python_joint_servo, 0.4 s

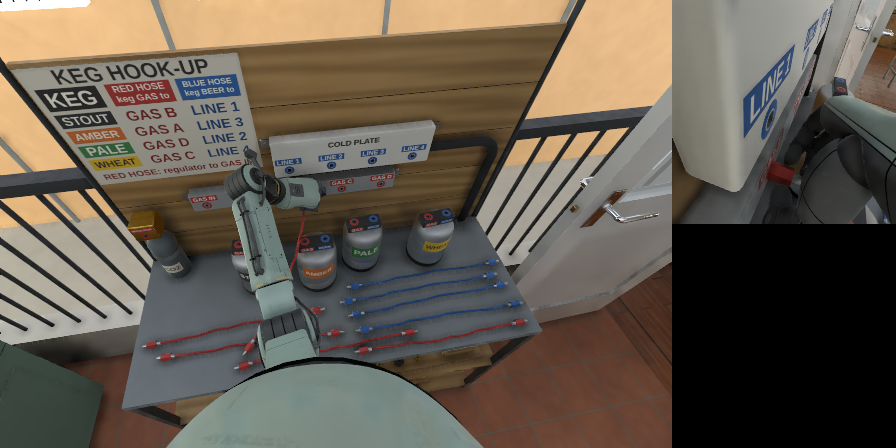R joints -15 31 82 -41 -93 98, 759 35 265, 43 4 -90, 9 -100 0, 14, tips 22 33 129, 23 80 130, 8 53 88, -14 48 78. Torso joints 698. Base. Camera 106 -6 953, 63 -5 -78, -9 -100 0
arm.servo_j([-0.260, 0.539, 1.436, -0.711, -1.629, 1.718])
arm.gripper.move(0.014)
arm.move_thumb(0.022, 0.033, 0.129)
arm.move_index(0.023, 0.080, 0.130)
arm.move_middle(0.008, 0.053, 0.088)
arm.move_ring(-0.014, 0.048, 0.078)
torso.move(0.698)
base.move(0.000, 0.000, 0.000)

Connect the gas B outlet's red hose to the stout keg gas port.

arm.servo_j([-0.264, 0.542, 1.490, -0.715, -1.674, 1.683])
arm.move_middle(0.008, 0.053, 0.089)
arm.move_ring(-0.014, 0.048, 0.080)
